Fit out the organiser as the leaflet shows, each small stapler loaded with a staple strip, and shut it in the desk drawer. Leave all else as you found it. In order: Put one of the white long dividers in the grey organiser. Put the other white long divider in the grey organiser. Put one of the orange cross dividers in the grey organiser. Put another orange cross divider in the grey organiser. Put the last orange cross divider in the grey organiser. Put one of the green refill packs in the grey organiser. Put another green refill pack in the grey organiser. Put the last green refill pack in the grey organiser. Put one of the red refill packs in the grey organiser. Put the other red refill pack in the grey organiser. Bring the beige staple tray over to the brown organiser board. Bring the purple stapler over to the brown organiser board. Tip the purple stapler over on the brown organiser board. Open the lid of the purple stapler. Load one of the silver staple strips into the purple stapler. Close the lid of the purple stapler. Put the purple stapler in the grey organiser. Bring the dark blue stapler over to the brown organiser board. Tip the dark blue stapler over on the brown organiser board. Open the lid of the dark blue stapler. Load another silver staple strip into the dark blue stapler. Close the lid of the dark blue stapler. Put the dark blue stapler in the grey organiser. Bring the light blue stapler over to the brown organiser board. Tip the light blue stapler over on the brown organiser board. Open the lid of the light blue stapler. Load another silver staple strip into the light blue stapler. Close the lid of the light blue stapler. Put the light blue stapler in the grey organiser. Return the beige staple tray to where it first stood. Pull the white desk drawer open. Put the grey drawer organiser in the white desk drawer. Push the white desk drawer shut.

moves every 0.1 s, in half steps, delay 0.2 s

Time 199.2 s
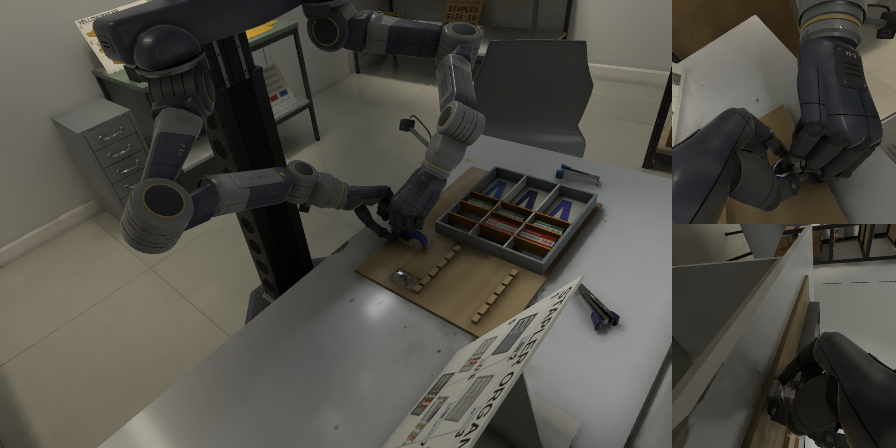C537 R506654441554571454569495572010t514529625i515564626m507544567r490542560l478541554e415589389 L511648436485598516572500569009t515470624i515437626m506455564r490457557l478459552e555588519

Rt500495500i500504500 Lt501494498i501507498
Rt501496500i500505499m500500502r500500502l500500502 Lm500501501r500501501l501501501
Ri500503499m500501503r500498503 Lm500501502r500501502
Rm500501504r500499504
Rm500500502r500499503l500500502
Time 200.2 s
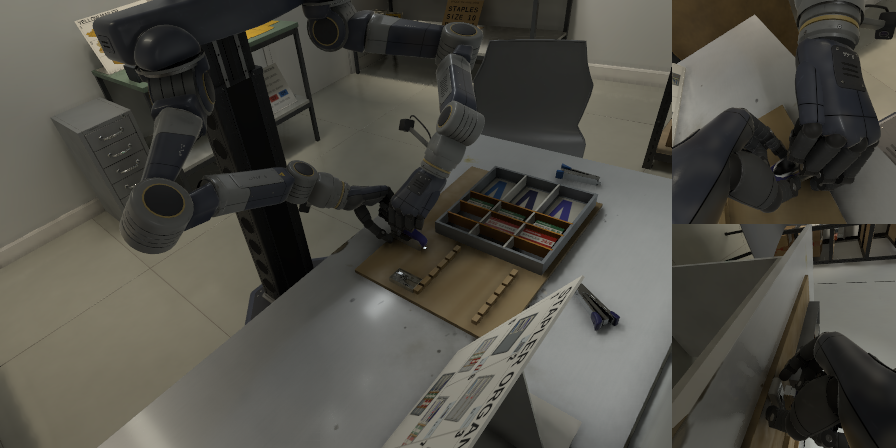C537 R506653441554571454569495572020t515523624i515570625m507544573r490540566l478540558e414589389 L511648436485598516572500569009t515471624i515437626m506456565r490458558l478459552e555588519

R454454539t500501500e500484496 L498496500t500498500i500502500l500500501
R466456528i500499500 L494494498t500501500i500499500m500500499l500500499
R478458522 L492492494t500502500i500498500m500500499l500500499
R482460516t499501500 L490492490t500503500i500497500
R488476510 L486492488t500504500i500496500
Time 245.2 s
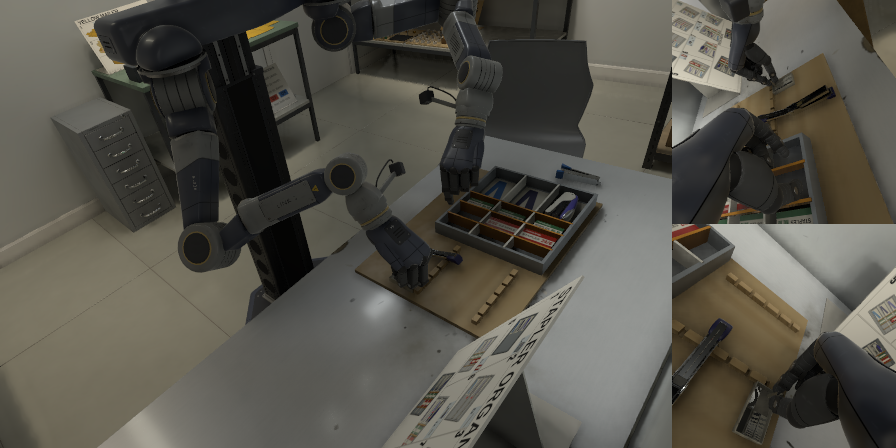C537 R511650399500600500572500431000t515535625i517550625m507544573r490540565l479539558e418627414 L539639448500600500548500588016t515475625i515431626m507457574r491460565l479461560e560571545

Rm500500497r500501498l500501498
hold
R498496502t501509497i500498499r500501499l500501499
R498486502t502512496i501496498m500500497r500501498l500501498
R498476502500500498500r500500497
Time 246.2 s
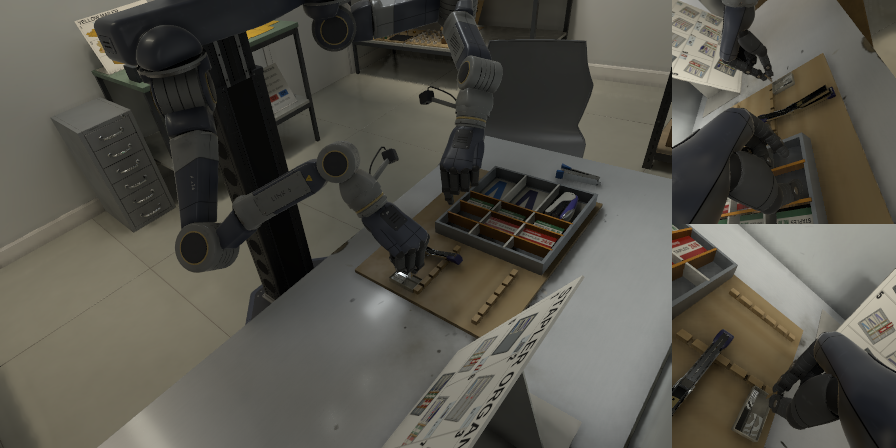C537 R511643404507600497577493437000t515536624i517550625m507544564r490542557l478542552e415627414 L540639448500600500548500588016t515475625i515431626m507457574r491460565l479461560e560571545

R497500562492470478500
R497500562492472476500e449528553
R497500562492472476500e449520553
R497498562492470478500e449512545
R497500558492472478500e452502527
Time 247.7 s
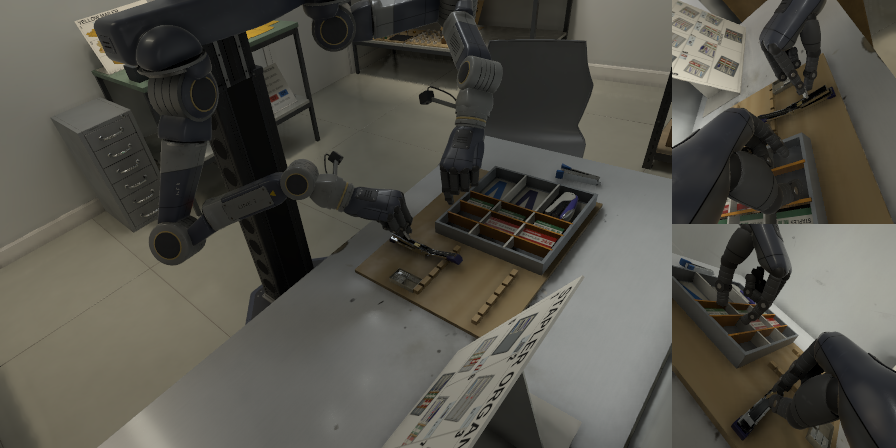C537 R511645430544590498585457468000t515535624i517550625m507545563r490543556l478542551e392636436 L539639448500600500548500588016t515475625i515431626m507457574r491460565l479461560e560571545

hold
hold
hold
hold
R496500500
R496500498
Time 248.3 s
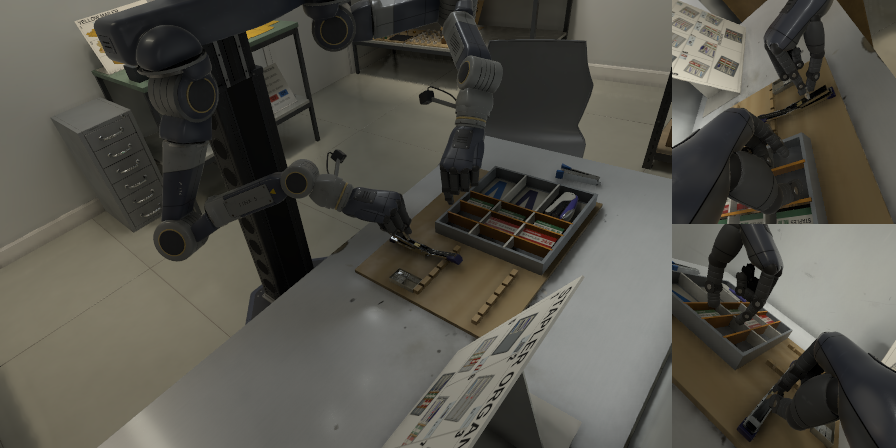C537 R511645430545589496583457463000t515535624i517550625m507545563r490543556l478542551e392637439 L539639448500600500548500588016t515475625i515431626m507457574r491460565l479461560e560571545

hold
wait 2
R498498502
R498498504498500500500
hold
hold
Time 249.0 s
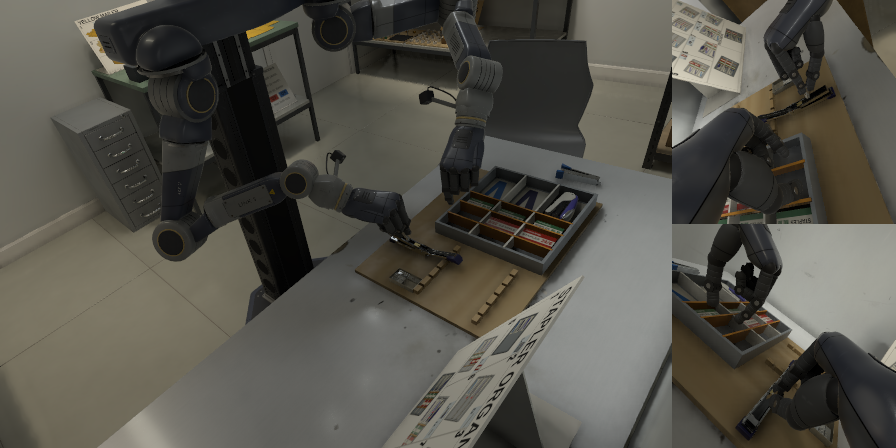C537 R511645430545589496583457464000t515535624i517550625m507545563r490543556l478542551e392637439 L539639449500600500548500588016t515475625i515431626m507457574r491460565l479461560e560571545

hold
R500502500
hold
R498502500500502500500
R498502502500506500500
R498502504500518502500
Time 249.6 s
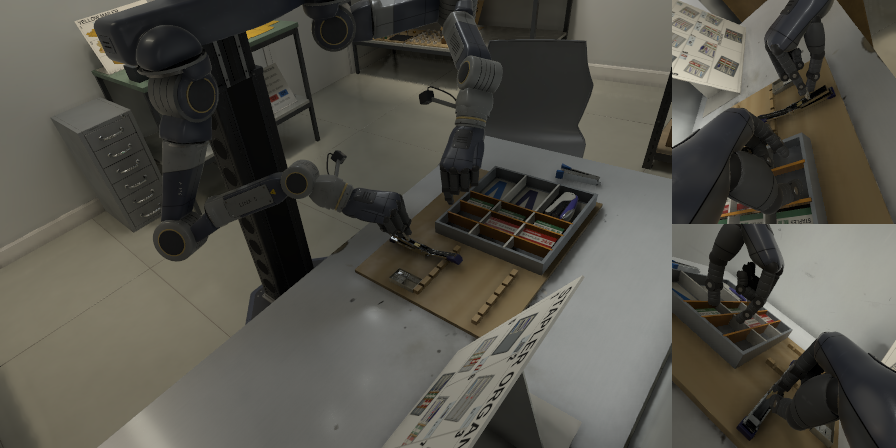C537 R511646430545589495582457463000t515535624i517550625m507545563r490543556l478542551e392637439 L539639449500600500548500588016t515475625i515431626m507457574r491460565l479461560e560571545

R500500506498528502500
R502498506498528502500e526512528
R500500504498524502500
R500500502498520502500
R500500502498522502500
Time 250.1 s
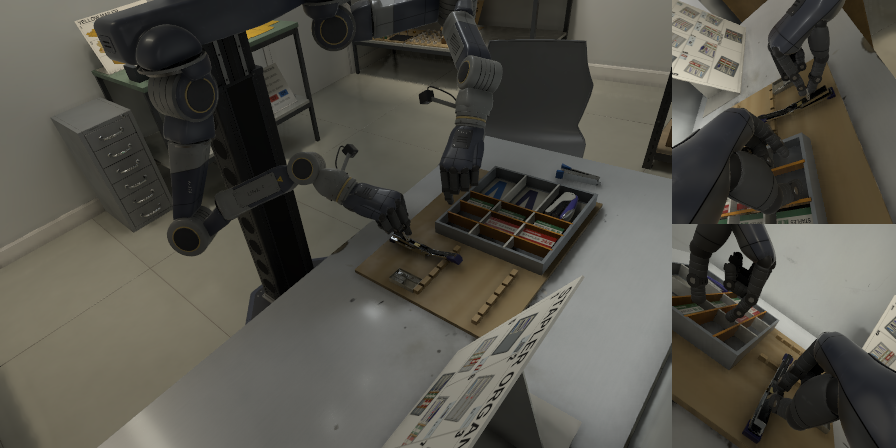C537 R511646431541590485573458447000t515536624i517550625m507545563r490543556l478542551e397640447 L540639449500600500548500588016t515475625i515431626m507457574r491460565l479461560e560571545

R500500504498528504500
R502500504498532506500
R504500504500526508500
R502500502504520508500
R500500500
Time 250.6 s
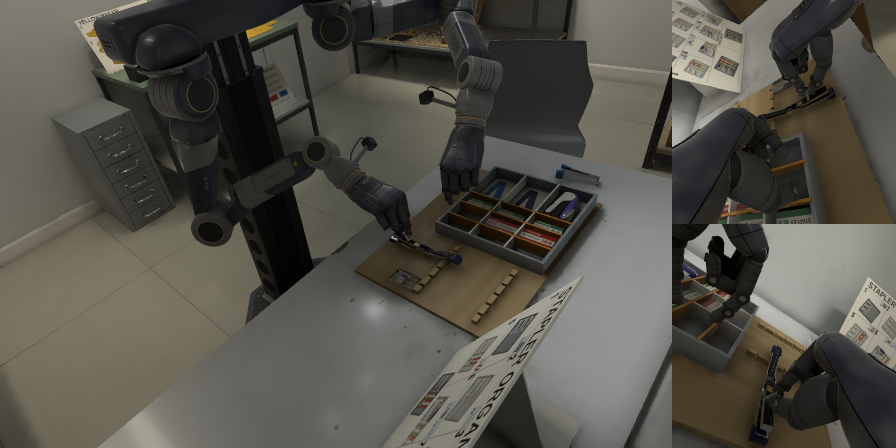C537 R512646431532591475560460431000t516535624i517550625m507545563r490543556l478542551e407643460 L540639449500600500548500588016t515475625i515431626m507457574r491460565l479461560e560571545

R498500500
hold
hold
hold
hold
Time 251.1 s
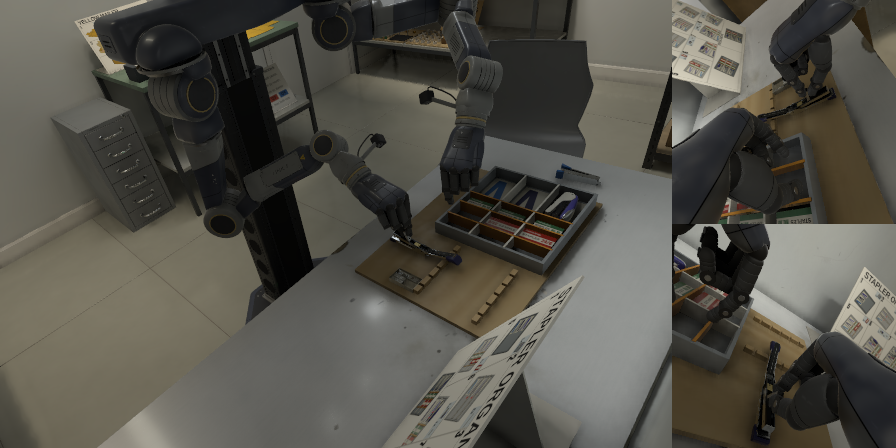C537 R512647431529592475558462427000t516535624i517550625m507545563r490543556l478542551e410643464 L539639449500600500548500588016t515475625i515431626m507457574r491460565l479461560e560571545

R496498502t501506499i500498500 Lt500503500i500498500
R492496504t501500500i500501500
R490496508t500498500i500501500
R490498510t500497500i500501500
R490498508t500496500i500502501
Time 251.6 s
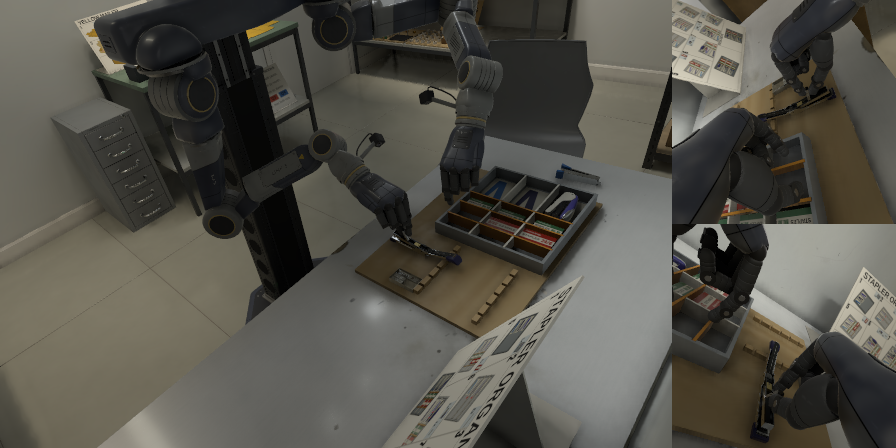C537 R511646432529592475557462427000t516534624i517552626m507545563r490543556l478542551e409643462 L540639449500600500548500588020t515478625i515429626m507457574r491460565l479461560e560571545

R490498508t500493500i499509501m500499503r500499502l500500501
R492494508t500496500i499509500m500499506r500498504l501498505
R494486506t499500500i499505499m500500506r500499503l501499503
R498474500t500504500m500500506r500499506l501498504
R502468496496498502500t500501500i500504499m500499505l501498503
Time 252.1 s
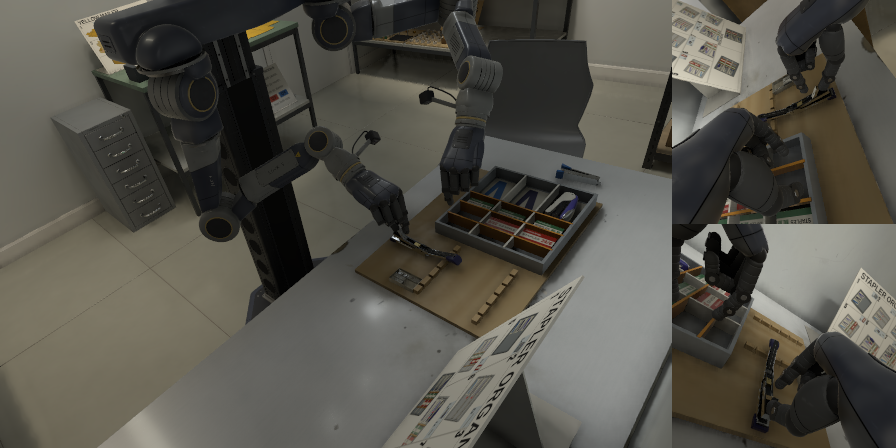C537 R509645434529592475557462427008t515529624i516560626m507544569r490541560l478540555e408643461 L540639449500600500548500588020t515478625i515429626m507457574r491460565l479461560e560571545

R498480502484478506500t500492500i500511499r500499505
R492496510472454512500r500500502l500500502
R486504512466446514500m500500501r500500501
R484506512464444514500r500500501 L494498492500502498500
R486506514464444514500l500500501 L483500456496510494500
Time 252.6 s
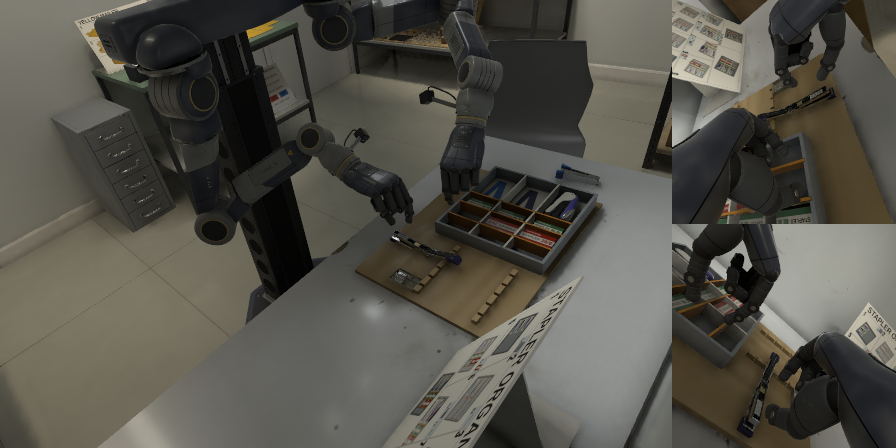C537 R508641435530589466578457454019t515523624i516571625m507543574r490540565l478539559e403642451 L540639449500600500548500588020t515478625i515429626m507457574r491460565l479461560e560571545

R486506514466444514500 L473500416494520490500
R484506512466444514500 L467502398492524488500e495516394
R484506510466446514500 L465502398490524488500e487514396
R484506512466446514500e483436406 L467502402490524488500e481514402
R486504514464444514500e495426402 L471506412490522488500e475516412
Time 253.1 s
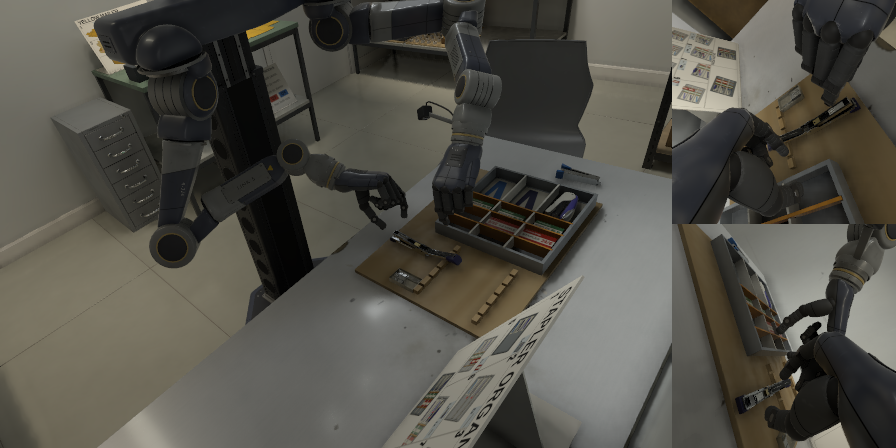C537 R505642438539580455592464516020t515522624i515572625m507543574r490540566l478539560e392630424 L533640427508599493563500578020t515478625i515429626m507457574r491460565l479461560e559574524

R486506512464444514500 L479516448494514494500
R488506510466446514500 L492522482498504498500
R490508510472454512500 L500514498
R490512508478466510500
R492518506488482506500 L500500504
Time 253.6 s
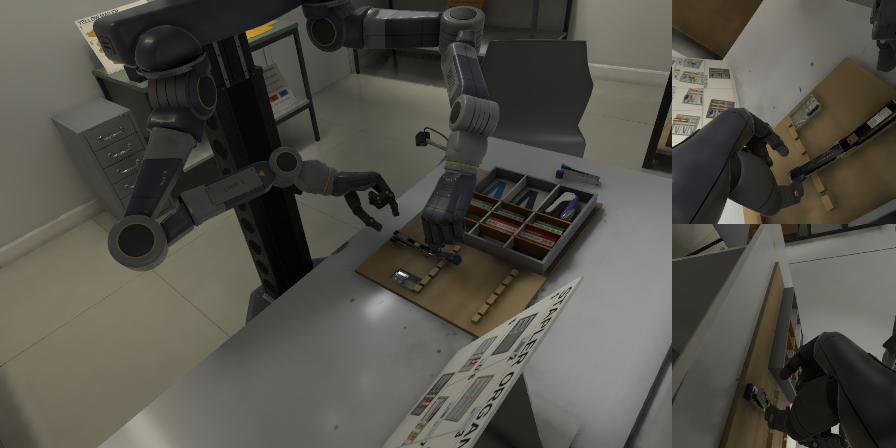C537 R502644440553571454573489567020t515522624i515572625m507543574r490540566l478539560e395606399 L529644414512599489571499571020t515478625i515429626m507457574r491460565l479461560e555578511

R496522504496494502500
R498514502
hold
R500500502
hold
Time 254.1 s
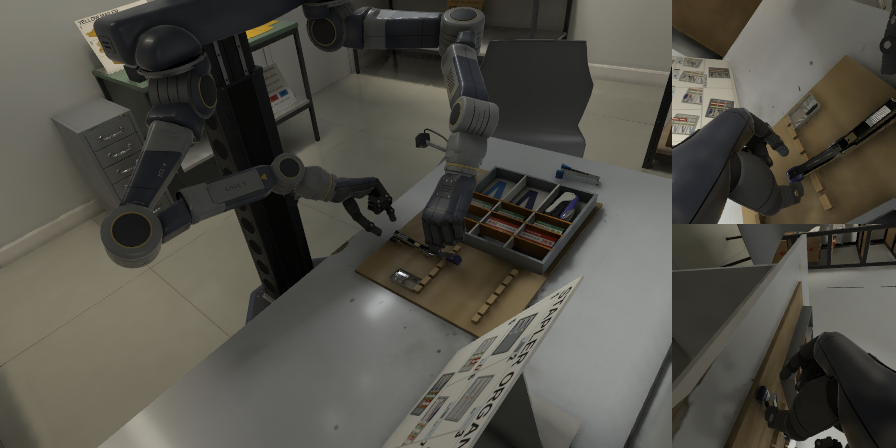C537 R501648441555570455567495574020t515522624i515572625m507543574r490540566l478539560e396603396 L529644414512599488571500571020t515478625i515429626m507457574r491460565l479461560e555578511

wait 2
R506504496 L502502500
R512510492 L504506498
R514512492500498500500 L504508498498500500500
R514512492 L504510500
R512518492 L504518500
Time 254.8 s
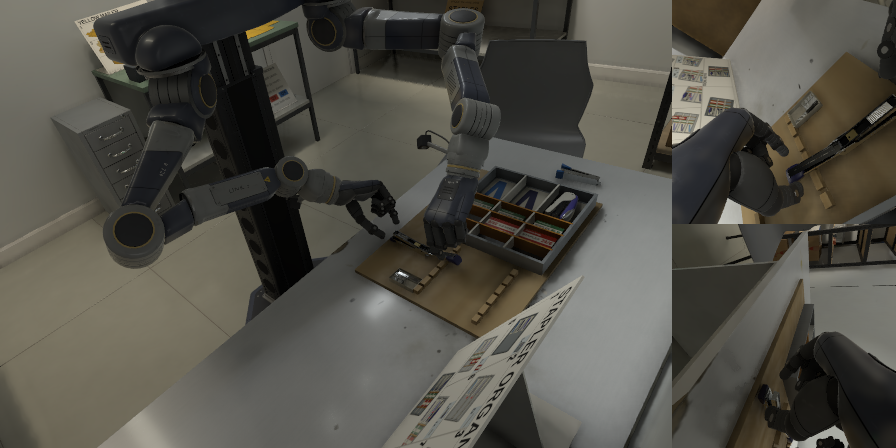C537 R503650439555570455567495574020t515522624i515572625m507543574r490540566l478539560e398603396 L530645413512598488571500571020t515478625i515429626m507457574r491460565l479461560e555579511

R508524494 L502524500
R504514498 L500518500
R502504500
hold
Rt501504500i500498500 Lt500494500i500506500
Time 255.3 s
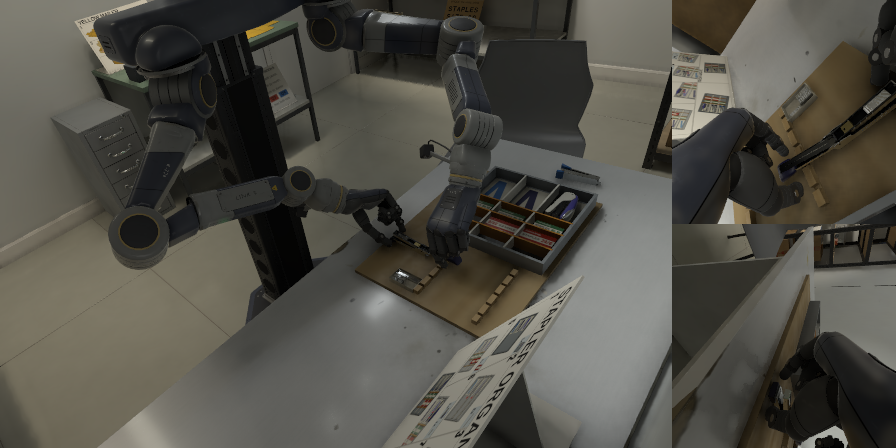C537 R506654438555570455567495574020t514522624i515572625m507543574r490540566l478539560e399604397 L531650413512598487571500571020t515478625i515429626m507457574r491460565l479461560e554583511

R500502500502500500500t501505500i500497500 Li500507500
Lt500494500i500508500
Rt502505500i500497500 Lt500495500i501508500
R500500502t502505500i500497500 Lt500495500i501508500
Rt502506500i500497501 Lt499500500i500504499
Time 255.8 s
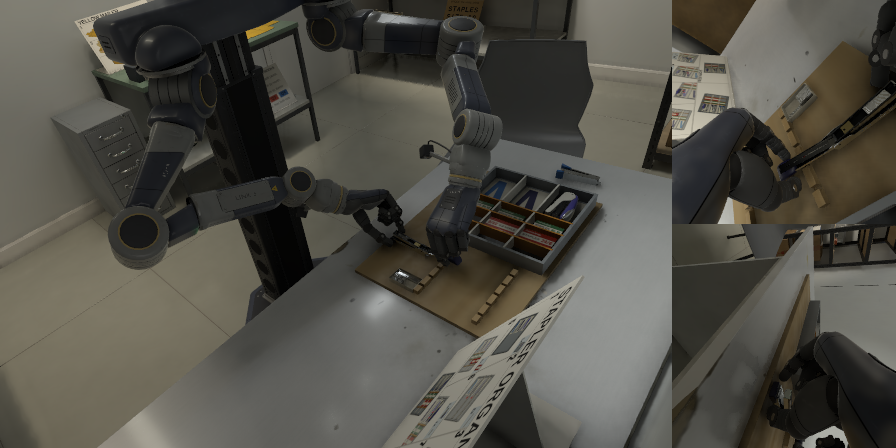C537 R505654438555571455567495574017t513524624i516569625m507543574r490540566l478539560e398604396 L531650413512598487571500571009t515471625i515438626m507457574r491460565l479461560e554583511

Rt502506500i500497501 Lt500495498i501507497m500500499l500500499
Rt502506500i500496500 Lt500491497i501509497m500500497r500500497l500500497
Rt502507500i500493500 Li501507498
Rt502508500i500494500 Li501508498m500500497r500500497l501500497
Rt502506499i500494499 Lt501492498m500500497r500500497l501500497
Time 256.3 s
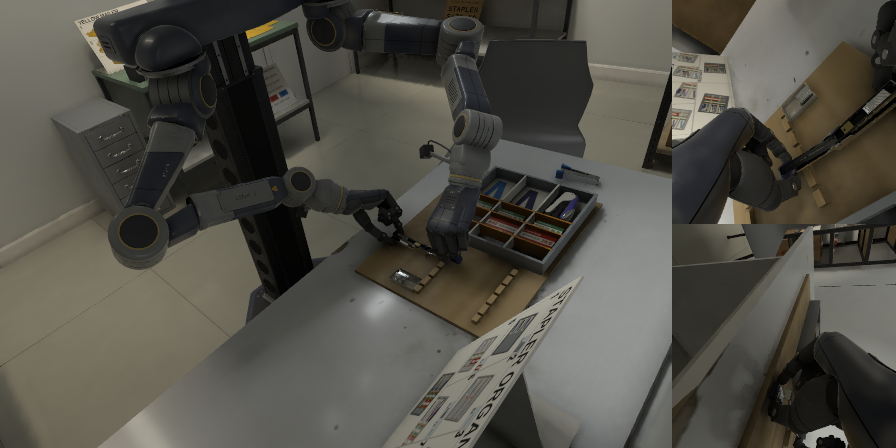C537 R506654438555571455567495574009t513529625i516563626m507543574r490540566l478539560e398604396 L531650413512598487571500571007t515471624i515440626m507456572r491460563l479461557e554583511

Rt503507498r500500499 Lm500500497
Rt503511497i502492497m500500497r500500497l501501498 Lm500500497r499500497l500500498
hold
Rt502512497i501491497m500500497r500500497l501501497 Lm500500497r500499498l500499498
Ri501491498m500500497r500500497
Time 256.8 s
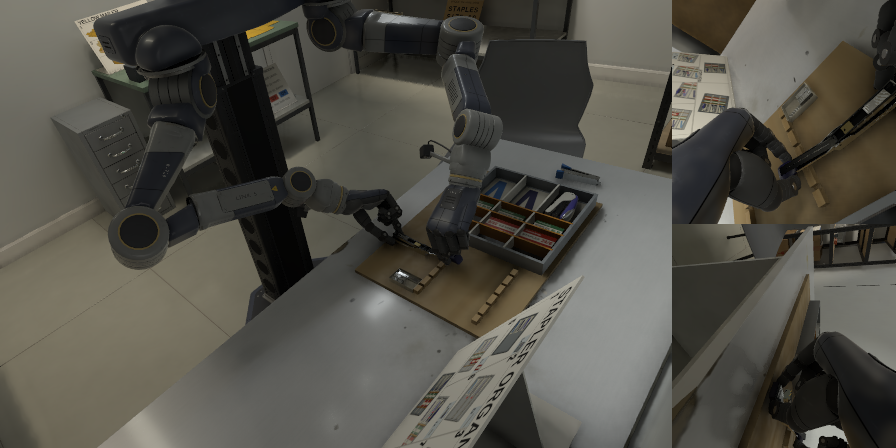C537 R506654438555571455567495574007t513530625i516561626m507543572r490540564l479540558e398604396 L531650413512598487571500571008t515471624i515440626m507456567r490460559l479461554e554583511

hold
Rt503510498i501492498m500500497r500500497l500500498 Lm500499499r499498499l500499499
Rt503511497i501491497m500500497l500500498
Rt503509498i501493498m500500497r500501498l500500498 L498496502t501491498i502509497
Rt503508498i501494498m500501499l500501499 L496482506502498502500t501490498i502510497m500500499
Rr500501500 L492468510506498506500r500499499l500499499e504476500
Rm500500501l500500501 L488466514508500508500t501491498m500500499
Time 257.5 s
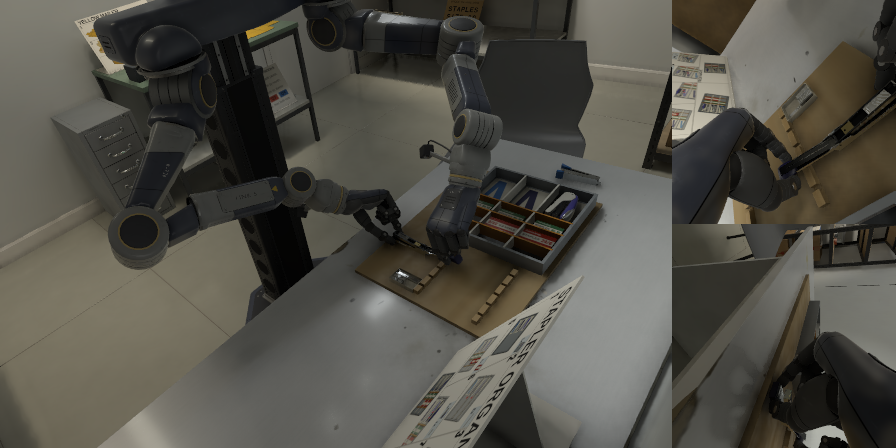C537 R506654438555571456567495574007t513530625i515561626m507544567r490540559l479540554e398604396 L531649413512598487571500571008t515471624i516440626m507455565r490458557l478459552e554583511

Rt503509498i501493498 L484466516508500508500
Rt503508498 L480466520510500510500
Rr500500501l501500500 L474470526512500512500
Rt502508498 L470476530512500514500
Rm499500501 L468482532512500514500e504488508
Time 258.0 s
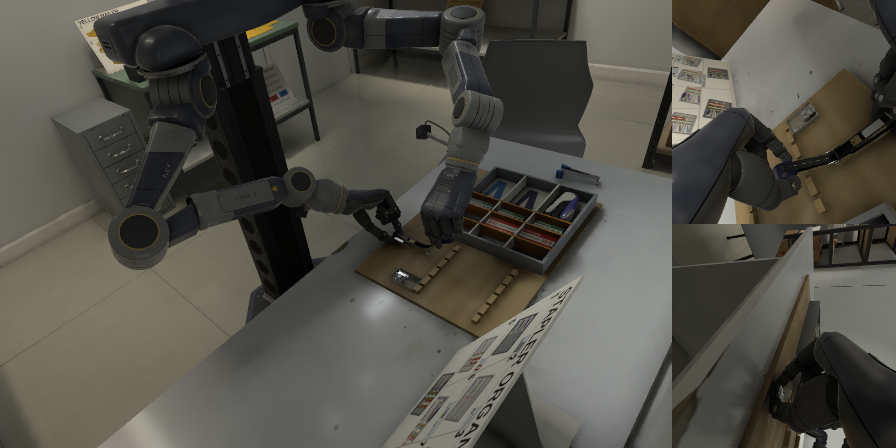C537 R506654438555571456567495574007t513531625i515561626m507544567r490541560l478540554e398604396 L526640417504600496570500571008t515470625i516440626m507455564r490457556l478458551e555576512

L466492534512500512500e502496504
L466502534512500512500e502504508
L468512534512500512500
L470518532512500512500
L474522526510500510500
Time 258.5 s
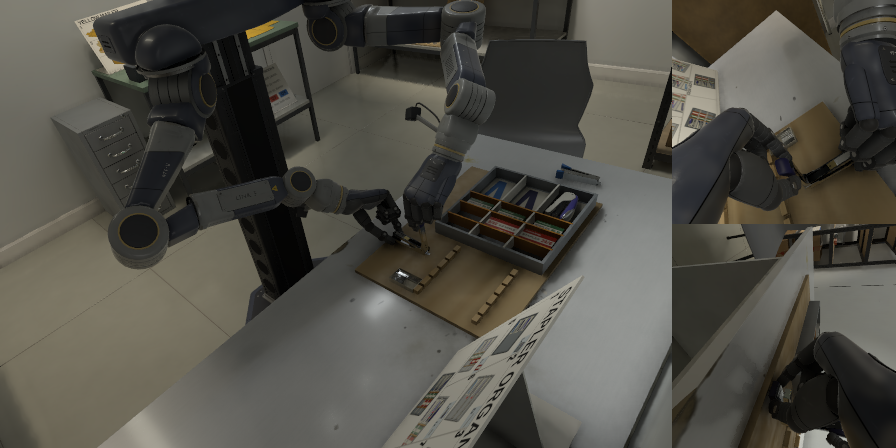C537 R506654438555571456567495574007t513531625i516561626m506544568r490541560l479540554e398604397 L517637427492599507570500572008t516470625i516440626m507455564r490457556l478458551e556576514

L478526522508500508500
L482526518
L486522514
L490520510
L494518508e500502502
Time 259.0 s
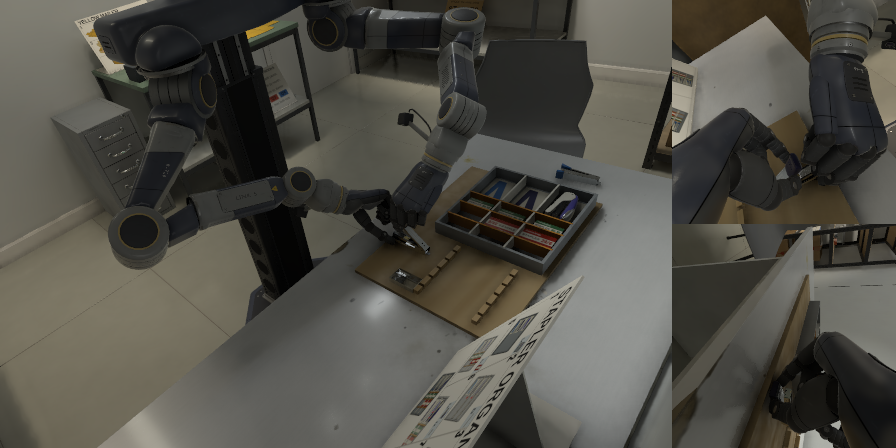C537 R506654438555571456567495574007t513531625i516561626m506544568r490541560l479540554e398604396 L511644433485598514570500572008t516470625i516440626m507455564r490457556l478458551e556581516

L496514508e500500500
L496510504t501490497m500500499
L496508504
L498506504
hold
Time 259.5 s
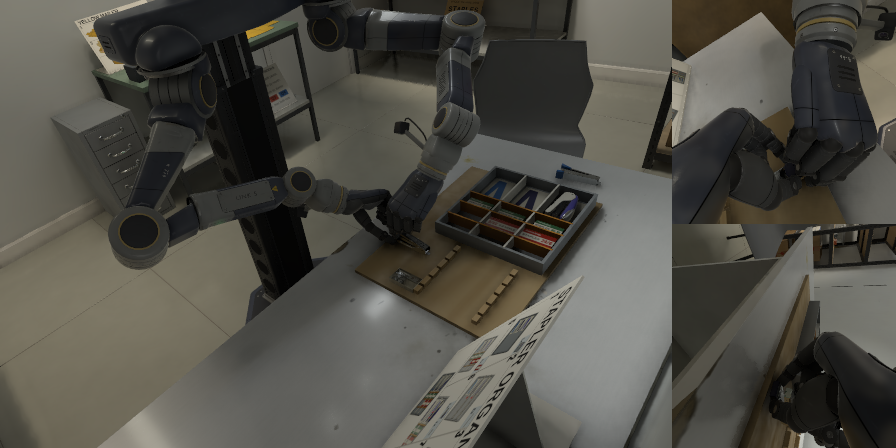C537 R506654438555571456567495574007t513531625i515562626m506544568r490541560l479540554e398604396 L509648434485598514570500572008t516470624i516440626m507455563r490457556l478458551e556582516

hold
L498502502
hold
hold
Lt501494499i501508498
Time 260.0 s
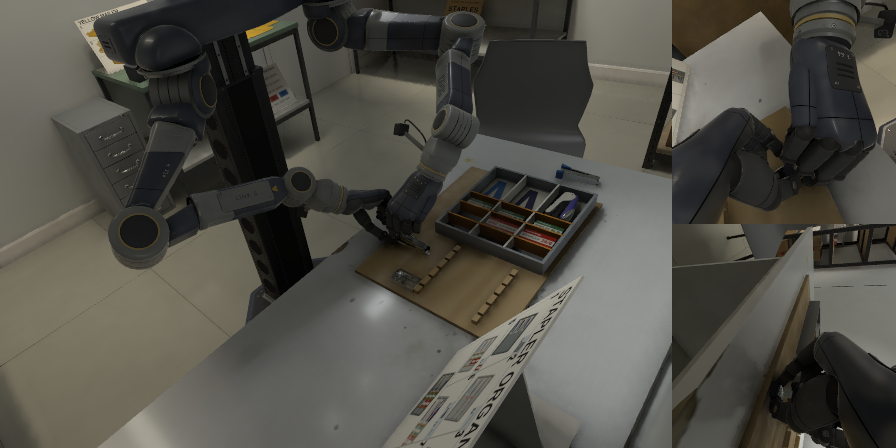C537 R506654438555571456567495574007t513531625i515562626m506544568r490541560l479540554e398604396 L509649434485598514570500572007t516470624i516440626m507455563r490457556l478458551e556582516

Lt500498499i500503499
Lt500501500i500499500
L500500502t500502500i500498500
Lt500503500i500497500
Lt500504500i500496500
Li500493499m500501505r500501502l501502502
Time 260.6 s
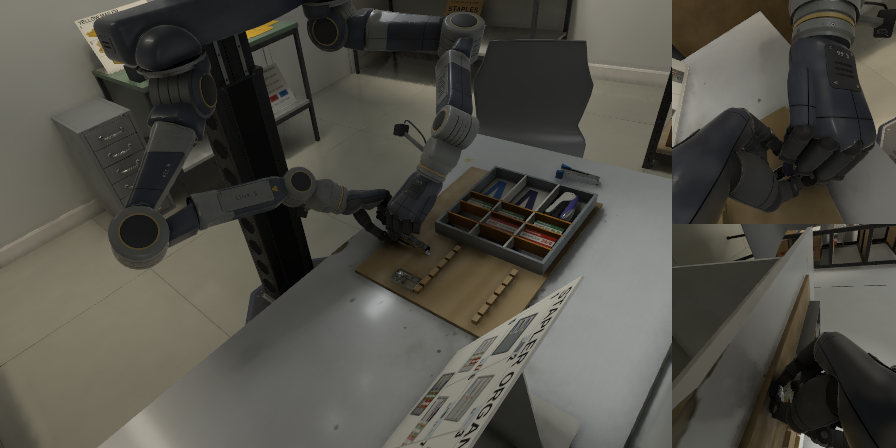C537 R506654438555571456567495574007t513531625i515562626m506544568r490541560l479540554e398604396 L509649434485598514570500572011t516472624i516437626m507455563r490457556l478458551e556582516

Lt499501500i499495499m500501504r500502506l500501503
Li499498499m499500506r500501505l500502505
Lm499500506l500501504
Lm500500503r500500502
Lm500500502r500500502l501500502
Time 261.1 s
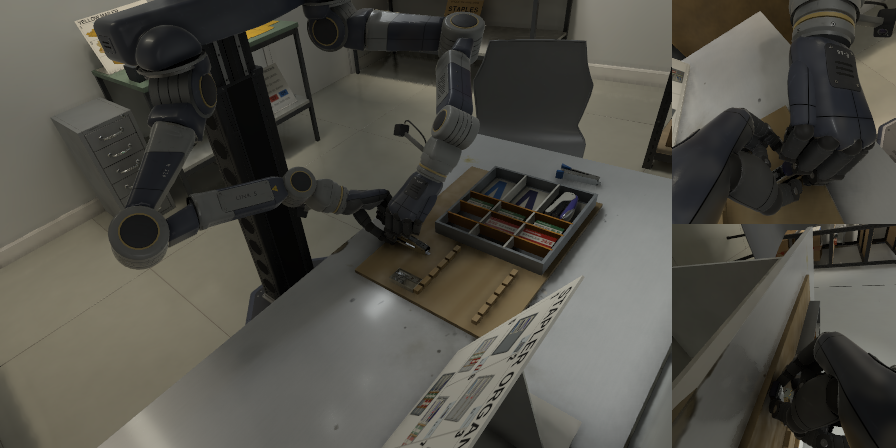C537 R506654438555571456567495574007t513531625i515562626m506544568r490541560l479540554e398604396 L509649434485598514570500572016t515475624i515431625m506456570r490459562l478460556e556582516

Lm500500502r500500502
L500494502500502500500r500500502l500500502
L502492502502502500500t500496500i500503500m500500503r500501502l500500502
L502494500i500504500m500500502r500501502
Lt500496500
Lt500496500i500504500
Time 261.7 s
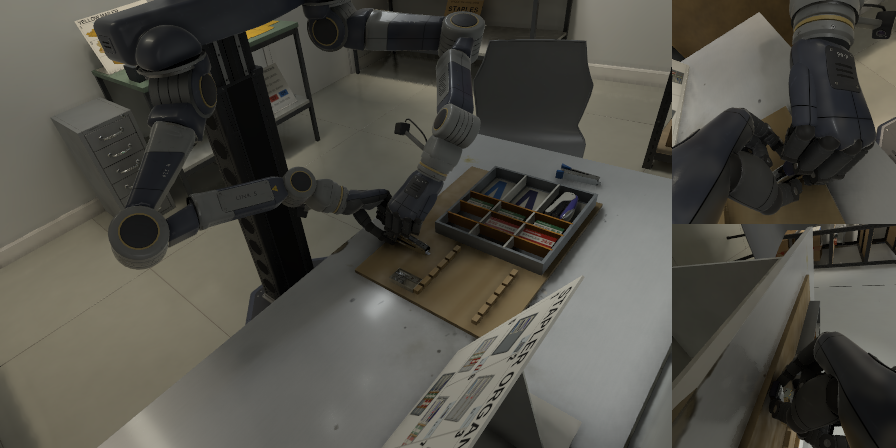C537 R506654438555571456567495574007t513531625i515562626m506544568r490541560l479540554e398604396 L509648434485598515570500571013t515473624i515432625m506457574r490459565l478461559e556582516

Li500504500
Lt500496500i500504500
Lt500500499i500501500
Lt501496499i501504499m500500499r500500499l501500499
Lt501492498i502508498m500500497r500500497l501500497
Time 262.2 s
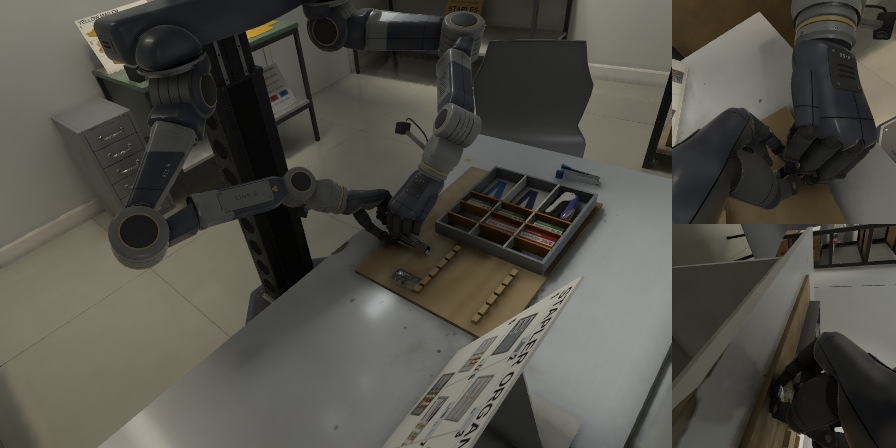C537 R506654438555571456567495574007t513531625i515562626m506544568r490541560l479540554e398604396 L510648434485598515570500571008t515469624i515437625m506457574r490460566l479461560e556582516

Li501508498
Lt501492498m500500497r500500497l501500497
Lm500500497r500500497
Li501508498m500500497r500500497l500500498
Lm500500497r500500497l500500498
hold
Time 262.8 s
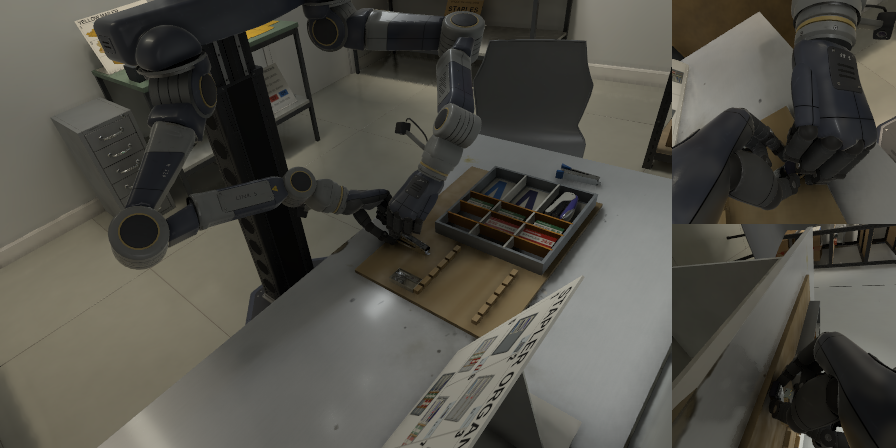C537 R506654438555571456567495574007t513531625i515562626m506544568r490541560l479540554e398604396 L510648434485598515570500571006t515468624i515438625m507456569r490460561l479460555e556582516

Rt501505499i501494498 Lm500500497r500499497l500499498
Rt500502500i500498500
Rt500499500i500501500 Lm500500497l500499498
Rt500498500i500502500
Rt500497500i499503500 Lm500499498r500499499l500499499
Rt500495500i499504500
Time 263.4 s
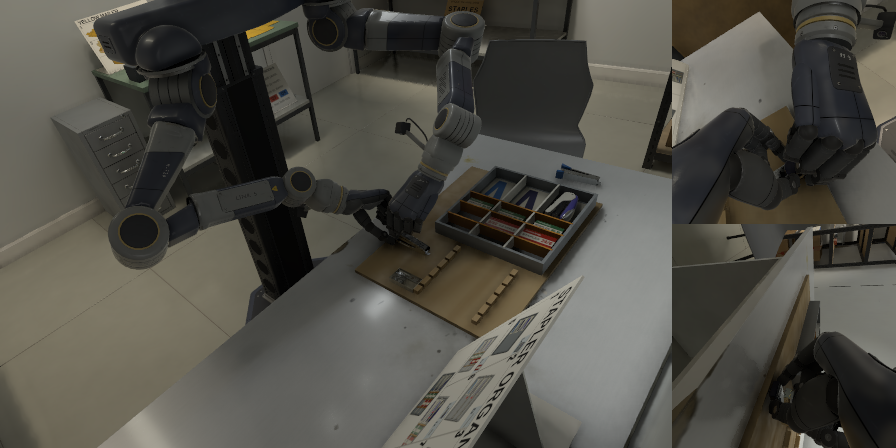C537 R506654438555571456567495574009t513530625i516563626m506544568r490541560l479540554e398604397 L510648434485598515570500571006t515468624i515438625m507456564r490459557l478459552e556582516

Rt502495500i500505500m500500502r500500502l500500502
Ri500503499m500499504l500498503 Lr499499499
Rt503497499r500500502
Rt504498500m500500503r500500502l500499502
Rm500500502r500500502
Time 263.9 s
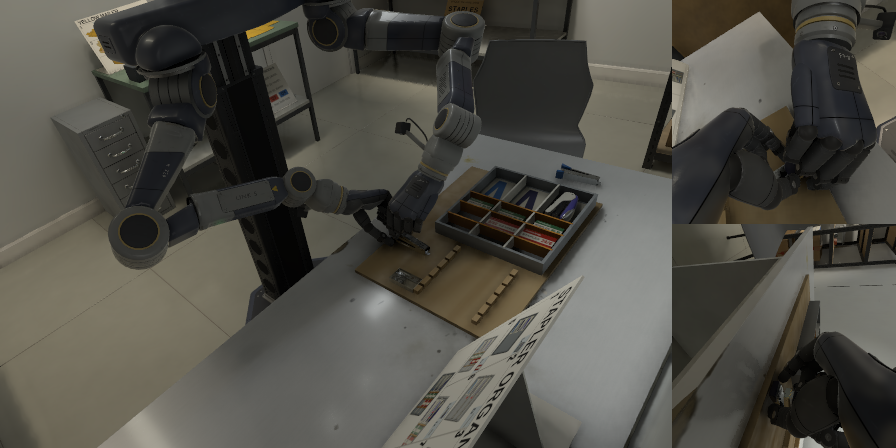C537 R506654438555571456567495574015t513525624i515568625m506543572r490541562l479539557e398604396 L510648434485598515570500571007t515468624i515438625m507455563r490458556l478458551e556582516

Ri500499500r500500502l501500502
R494498504t504499500i500499500m500500501r500500502
R472480522
R452460539r500499501 L498498502t500494498i501506498r500499500
R456454537t500501500 L496496500t500498500i500502500r500499500
R468456528t498502500 L494496498t500501500i500499500r500501500
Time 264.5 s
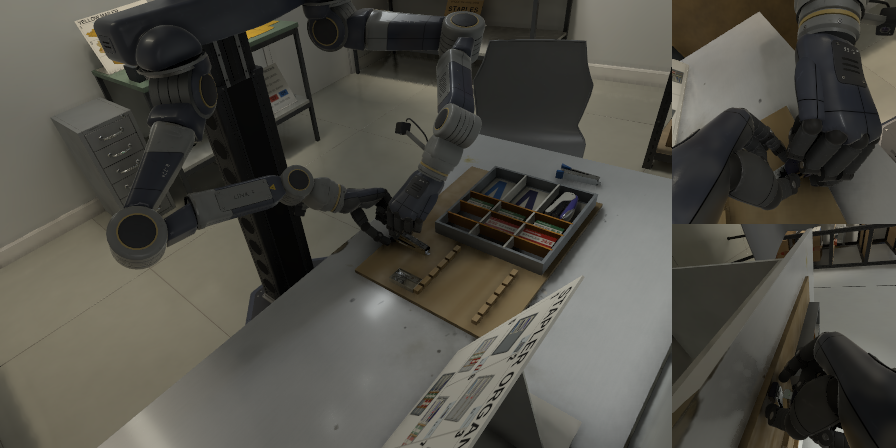C537 R502651441555571456567495574016t517524624i515568625m506543574r490541565l479539560e395604397 L510648434485598515570500571007t515468624i515438625m507455563r490458556l478458551e556582516

R476456520 L494494494t500502500i500498500r500501500
R480460516 L490492492t500503500i500497500
R488476510 L486492490t500504500i500496500
L484492488t500507500i500493500m500499503r500500503l500501501
R500498502 L486492486t500506500i500494500m500500506r500501504l501502505
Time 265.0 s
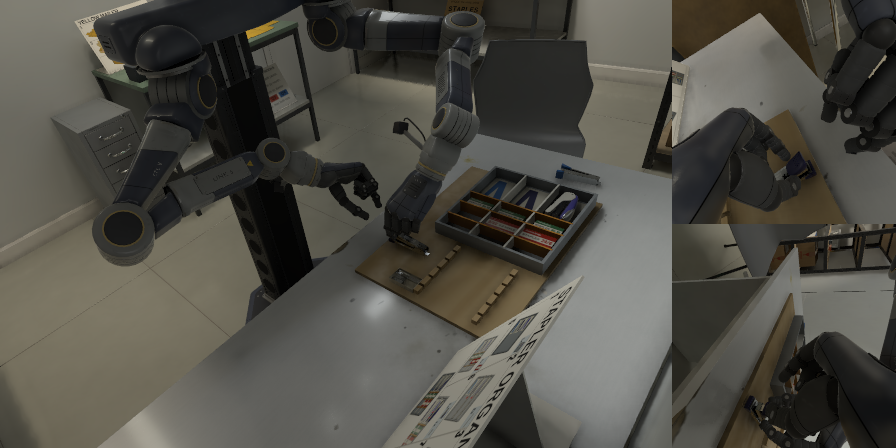C537 R494639447555571456567495574014t515526624i515568625m506543574r490540566l479539560e393601396 L508647433485598515570499571012t515472624i515435626m507455563r490458556l478458551e555581514

L486494486t500504500m500500506r500501507l500501504
L484496488m500500506l500501502
L484496488m500501505r500501504l500500502
L490494490r500500502e496490486
L496492496m499501502r500500502e498490492
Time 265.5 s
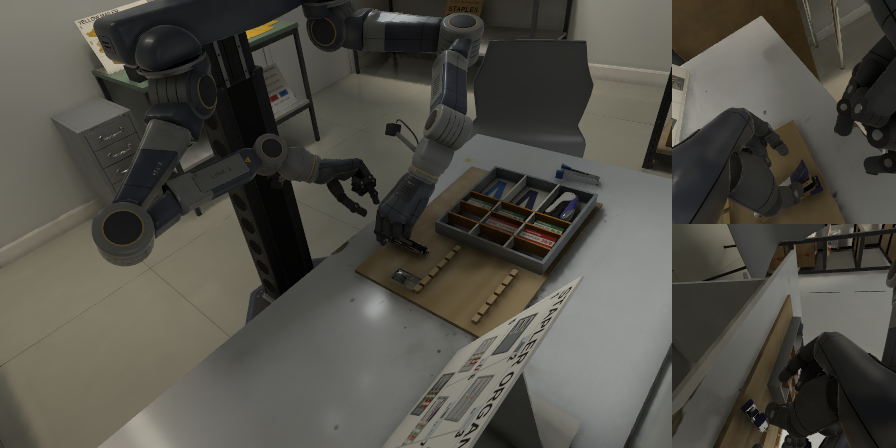C537 R494639447555571456567495574014t515526624i515568625m506543574r490540566l479539560e393601396 L503646429485598515570500571022t515478624i515428626m507455571r490459564l478460556e554581509

L504494500494494494500l500500502
L512500502490486488500m500500501
L516502504488482486500
L518502504488482486500l501500501
L518502502488482486500
